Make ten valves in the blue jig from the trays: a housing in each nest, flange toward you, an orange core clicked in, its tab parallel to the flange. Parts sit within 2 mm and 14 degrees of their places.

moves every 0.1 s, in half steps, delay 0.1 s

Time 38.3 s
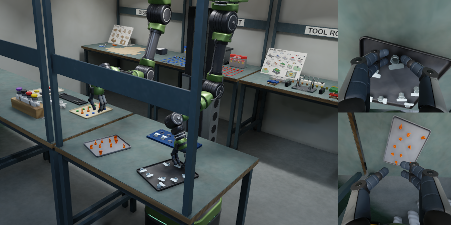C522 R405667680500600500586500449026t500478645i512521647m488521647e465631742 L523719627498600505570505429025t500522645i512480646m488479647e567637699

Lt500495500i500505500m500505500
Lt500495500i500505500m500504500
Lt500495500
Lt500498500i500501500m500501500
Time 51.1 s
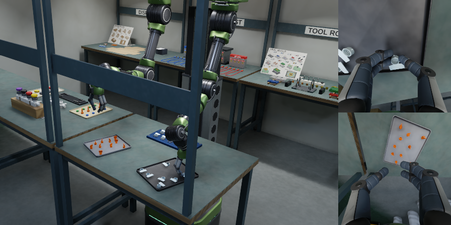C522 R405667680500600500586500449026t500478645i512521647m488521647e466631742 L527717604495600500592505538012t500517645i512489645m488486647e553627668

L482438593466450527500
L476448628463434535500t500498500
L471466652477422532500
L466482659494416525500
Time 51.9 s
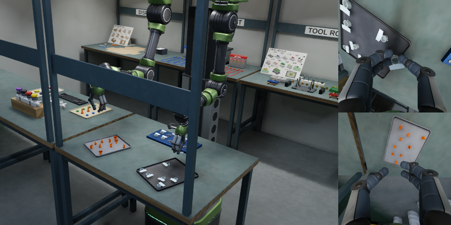C522 R405667680500600500586500449026t500478645i512521647m488521647e465631742 L518705641485595472541532585012t500517645i512489645m488486647e575638708

L464506659512414497500
L464506659510414493500
L462510658508414489500
L463518653505416486500
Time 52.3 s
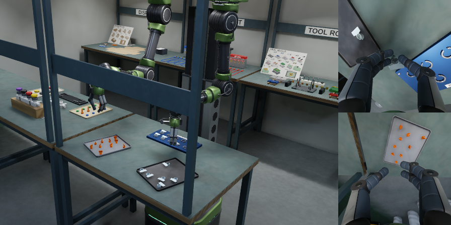C522 R405667680500600500586500449026t500478645i512521647m488521647e465631742 L512706666499596473496527596012t500516645i512489645m488486647e584637713

L469526631504426488500
L476530601500442493500
L487524562500464497500
hold
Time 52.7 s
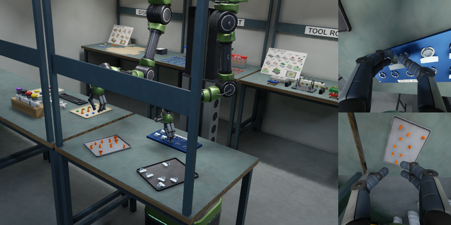C522 R405667680500600500586500449026t500478645i512521647m488521647e465631742 L507710688517596477458528586012t500516645i512489645m488486647e587637710

L499506512502494501500t500498499
hold
L502500501
Lm500505499
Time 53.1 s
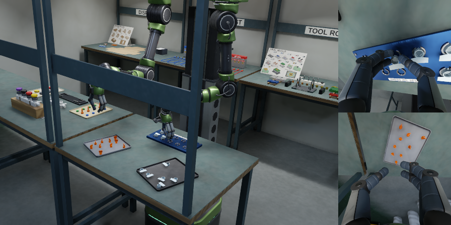C522 R405667680500600500586500449026t500478645i512521647m488521647e465631742 L507712692519596479452528583012t500517645i512489645m488486647e587637709

L503506500500498500500
L504518498497496500500
L504524498
L503520500497496500500
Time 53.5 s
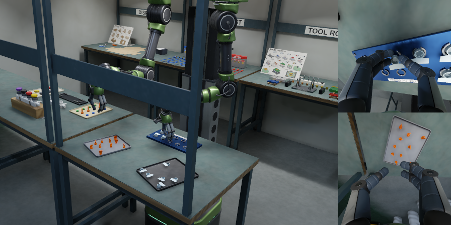C522 R405667680500600500586500449026t500478645i512521647m488521647e465631742 L507713692519596479451528582012t500517645i512489645m488486647e587637709

L502512501504498505500
L503506500512498514500
L507504497520500524500
L511504495525500530500
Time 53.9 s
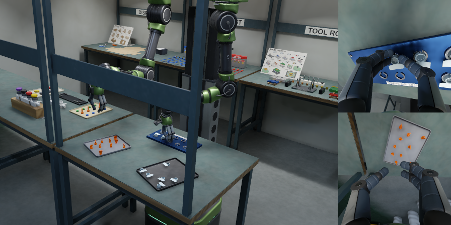C522 R405667680500600500586500449026t500478645i512521647m488521647e465631742 L507715692518596480449527582012t500517645i512489645m488486647e588637710

L508502496523500529500
L507502497
Lt500498500
Lm500506498
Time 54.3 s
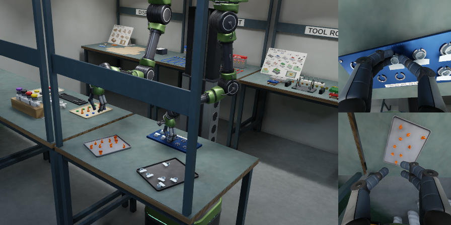C522 R405667680500600500586500449026t500478645i512521647m488521647e465631742 L508716691503600493446508584012t500516645i512489645m488486647e592636714

hold
Lt500497499
L502500501
hold
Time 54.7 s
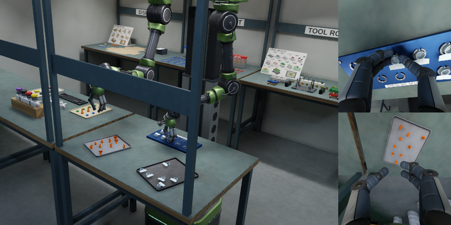C522 R405667680500600500586500449026t500478645i512521647m488521647e465631742 L508716691501600494446506584012t500517645i512489645m488486647e592636715

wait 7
Lt500499500m500503499
Lt500501500m500499500
Lt500502500i500498500m500498500
Lt500503500i500496500m500497500
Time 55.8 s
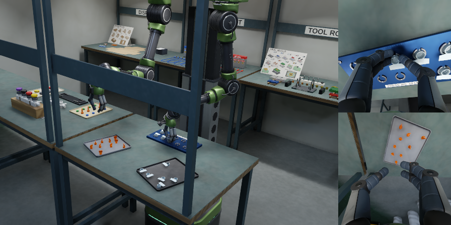C522 R405667680500600500586500449026t500478645i512521647m488521647e465631742 L508716691501600494446506584013t500517645i512489645m488486647e592636715

Lt500504500i500495500m500496500
Lt500505500i500493501m500494500
L502498501t500504500i500494501
Lt500501500i500495501m500497500
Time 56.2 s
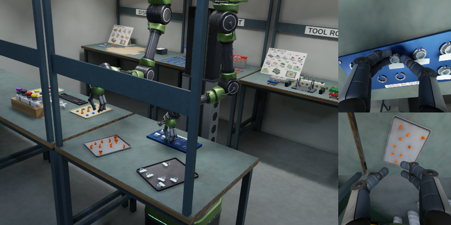C522 R405667680500600500586500449026t500478645i512521647m488521647e465631742 L508716691501600494446506584021t500521645i512484646m488482647e592636715

hold
hold
L500484503
L500462503i500499500
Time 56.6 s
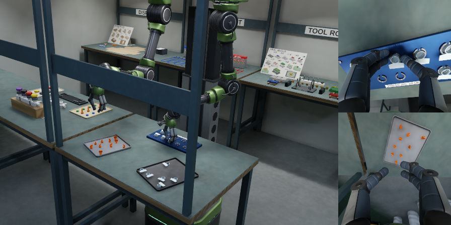C522 R405667680500600500586500449026t500478645i512521647m488521647e465631742 L508716691501600494446506584026t500523645i512480646m488479647e592635715

L500446490499514504500
L501442468496534509500
L501448434489566515500
L500456398481594519500
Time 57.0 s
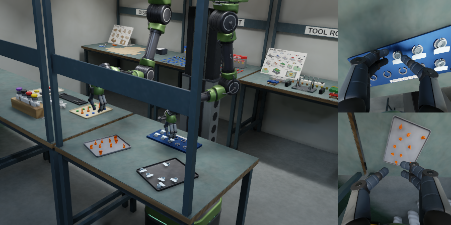C522 R405667680500600500586500449026t500478645i512521647m488521647e465631742 L508707688498600493456505589026t500522645i512479646m488479647e593635716

L498468373473616517500
L499478361463626513500
L499486358455628507500
L500490357448628500500
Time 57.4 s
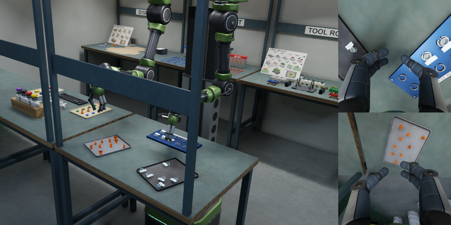C522 R405667680500600500586500449026t500478645i512521647m488521647e465631742 L507702667479597484517520597026t500522645i512479646m488479647e583637714

L499494358451626489500
L499496356460626473500
L495500353472626460500
L494504352484628451500
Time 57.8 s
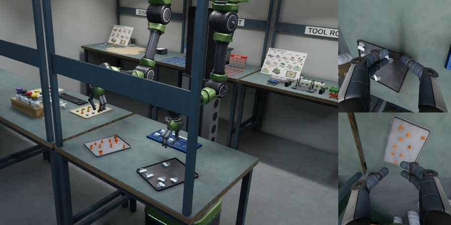C522 R405667680500600500586500449026t500478645i512521647m488521647e465631742 L506701643470593478576537553026t500522645i512479646m488479647e574638706

L492508351494628451500
L493508349501630454500
L495514350504630461500
L496524352503632468500
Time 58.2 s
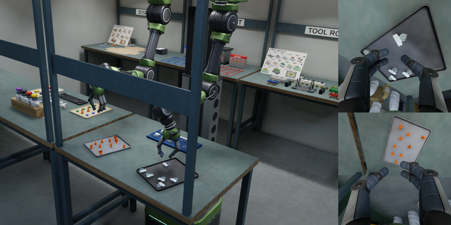C522 R405667680500600500586500449026t500478645i512521647m488521647e465631742 L504703618484598493598515485026t500522645i512479646m488479647e557635689

L498544367505620476500
L498566394507600483500
L498562432507570490500
L499540467
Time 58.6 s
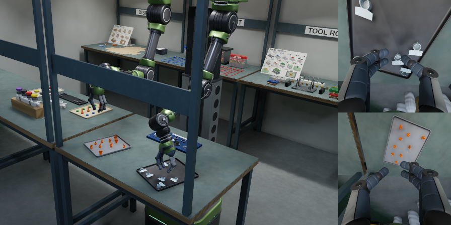C522 R405667680500600500586500449026t500478645i512521647m488521647e466631742 L504711597497600504570505429026t500522645i512479646m488479647e546628673

L499516487
hold
L500500503497502500500
L500498503
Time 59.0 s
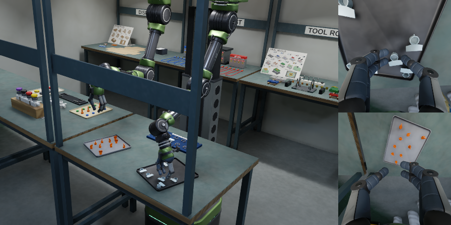C522 R405667680500600500586500449026t500478645i512521647m488521647e466631742 L504715594498600506562506421026t500522645i512479646m488479647e544625668

L500502503
L499508502
L498516503
L498520503
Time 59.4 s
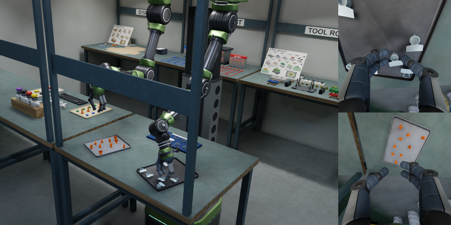C522 R405667680500600500586500449026t500478645i512521647m488521647e466631742 L504716595498600505561505421026t500522645i512479646m488479647e543625668

L499518502
L500512503
hold
hold
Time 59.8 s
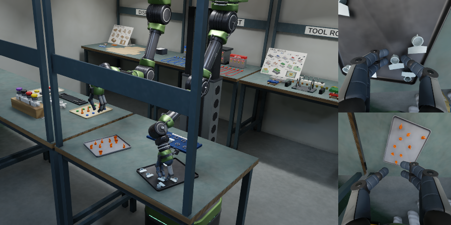C522 R405667680500600500586500449026t500478645i512521647m488521647e466631742 L503719595498600505561505421026t500522645i512479646m488479647e542623667

hold
Lt500495500i500505500m500506499
hold
Lm500506500
Lt500495500i500505500m500505500
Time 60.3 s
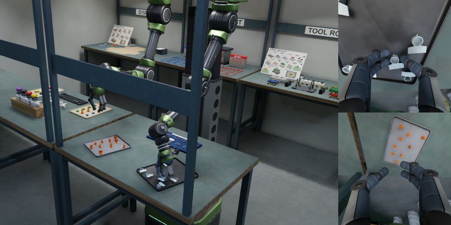C522 R405667680500600500586500449026t500478645i512521647m488521647e466631742 L503719595498600505561505421020t500520646i512483647m488483646e542623667

Lt500495500i500505500m500504500
Lt500495500
Lt500497499i500501499m500502499
Lt500496498i500501499m500504499
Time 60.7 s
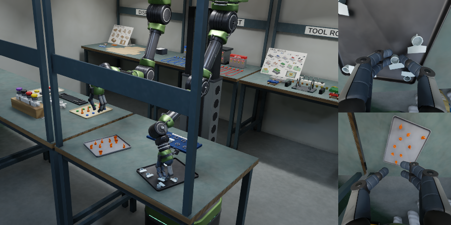C522 R405667680500600500586500449026t500478645i512521647m488521647e466631742 L503718595498600505561505421014t500518646i512487647m488486647e542623667

L502498504
L500484503t500494498i500502499m500506498
L503468507500496500500t500496499i500501500
L502450524502480501500m500505498
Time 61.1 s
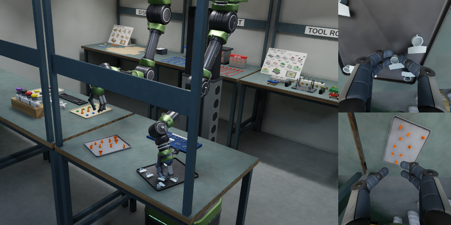C522 R405667680500600500586500449026t500478645i512521647m488521647e466631742 L503718595498600505561505421012t500516645i512488645m488485647e542623667

L503442554502458504500
L502446596499430512500t500497499
L504456631495406516500
L506472655495392521500
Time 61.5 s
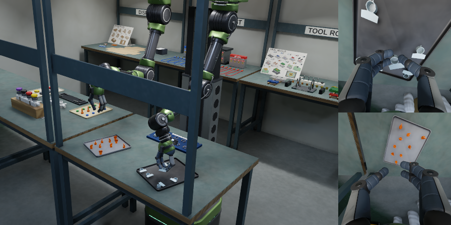C522 R405667680500600500586500449026t500478645i512521647m488521647e466631742 L503709604493600504579508440012t500516645i512489646m488485647e547628674

L506484662494386525500
L506492665496384529500m500506498
L506494665498384530500t500496499i500501500
L506496665501384533500
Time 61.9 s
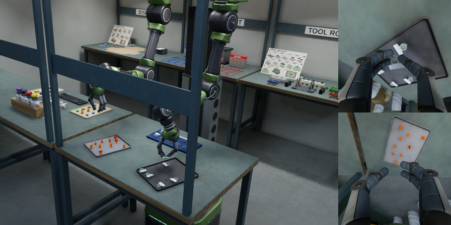C522 R405667680500600500586500449026t500478645i512521647m488521647e466631742 L503706631479597490598521499012t500516645i512489646m488485647e559636692

L506496665505384534500
L505498664511384525500
L503500663518384516500
L501504662521384508500
